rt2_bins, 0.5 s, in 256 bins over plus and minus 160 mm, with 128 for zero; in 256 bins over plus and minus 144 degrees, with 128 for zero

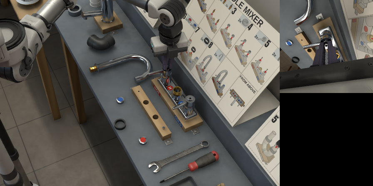R 714 -106 128, 0 0 -100, 98 -20 0, 8. Base. Camera 215 -896 1108, 28 57 -77, 90 -45 0

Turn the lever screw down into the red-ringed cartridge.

0 128 128 128 127 128 71 255 128 128 128
